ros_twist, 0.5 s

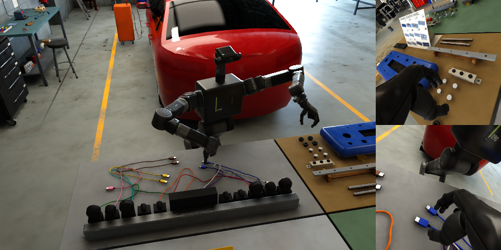R 308 -255 73, -8 -11 -99, -85 53 1, 43, tips 15 18 124, 24 75 125, 6 76 125, -10 40 66, -21 39 59. L 438 365 220, 8 -10 -99, -77 -63 0, 44, tips 15 -17 125, 23 -76 126, 7 -76 125, -10 -40 66, -21 -39 59. Base. Camera 1498 -851 1191, -77 32 -55, 40 92 -3

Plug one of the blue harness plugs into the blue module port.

right_twist: {linear: {x: -0.012, y: -0.017, z: -0.098}, angular: {x: 0.00, y: 0.00, z: 0.02}}
right_gripper: {position: 0.027}
right_thumb: {thumb_x: 0.000, thumb_y: 0.008, thumb_z: 0.000}
right_index: {index_x: 0.000, index_y: -0.012, index_z: 0.000}
right_middle: {middle_x: 0.000, middle_y: -0.010, middle_z: 0.000}
right_ring: {ring_x: 0.000, ring_y: 0.000, ring_z: 0.000}
right_little: {little_x: 0.000, little_y: 0.000, little_z: 0.000}
left_twist: {linear: {x: 0.000, y: 0.000, z: 0.000}, angular: {x: 0.00, y: 0.00, z: 0.00}}
left_gripper: {position: 0.044}
left_thumb: {thumb_x: 0.000, thumb_y: 0.000, thumb_z: 0.000}
left_index: {index_x: 0.000, index_y: 0.000, index_z: 0.000}
left_middle: {middle_x: 0.000, middle_y: 0.000, middle_z: 0.000}
left_ring: {ring_x: 0.000, ring_y: 0.000, ring_z: 0.000}
left_little: {little_x: 0.000, little_y: 0.000, little_z: 0.000}
cmd_vel: {linear: {x: 0.000, y: 0.000}, angular: {z: 0.000}}
